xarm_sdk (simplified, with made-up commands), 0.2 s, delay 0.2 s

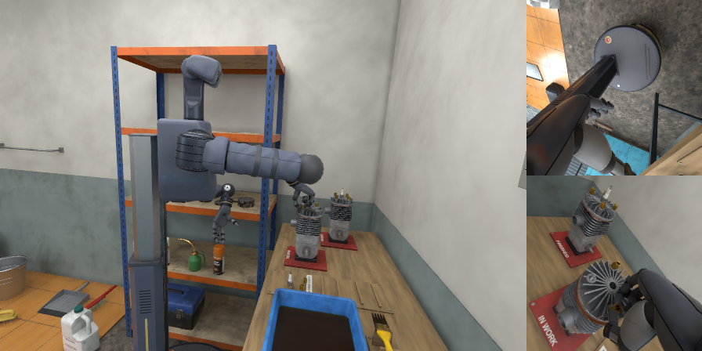R 521 78 255, 0 1 -100, 100 9 0, 2, tips 18 34 106, 18 59 107, 7 45 63, -10 41 57, -22 41 52. L 199 150 119, 26 -88 -40, 57 -20 80, 96, tips 15 12 123, 21 -106 124, 4 -106 125, -13 -107 122, -28 -104 102. Base. Camera 116 -969 602, 20 96 -18, 98 -19 5
right.set_servo_cartesian([521.2, 78.2, 255.1, 179.9, -0.4, 95.2])
right.set_gripper_position(22)
right.move_thumb(18.2, 34.5, 105.6)
right.move_index(18.3, 58.8, 107.3)
right.move_middle(6.7, 45.0, 63.2)
right.move_ring(-9.8, 41.3, 56.9)
right.move_little(-21.8, 41.2, 51.5)
left.set_servo_cartesian([198.6, 149.6, 118.9, 116.9, 26.6, 29.3])
left.set_gripper_position(850)
left.move_thumb(15.1, 12.0, 123.1)
left.move_index(21.1, -105.7, 124.2)
left.move_middle(4.0, -106.2, 125.3)
left.move_ring(-12.5, -106.9, 121.6)
left.move_little(-28.1, -104.4, 102.2)
base.move(0.0, 0.0, 0.0)

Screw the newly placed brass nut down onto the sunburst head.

right.set_servo_cartesian([520.2, 78.3, 255.5, 179.6, -0.3, 62.4])
right.set_gripper_position(9)
right.move_thumb(18.0, 34.4, 105.1)
right.move_index(18.2, 58.6, 106.9)
right.move_middle(6.7, 45.2, 63.6)
right.move_ring(-9.3, 40.8, 56.4)
right.move_little(-21.6, 41.7, 51.2)
left.set_servo_cartesian([198.6, 149.6, 119.2, 116.9, 26.6, 29.2])
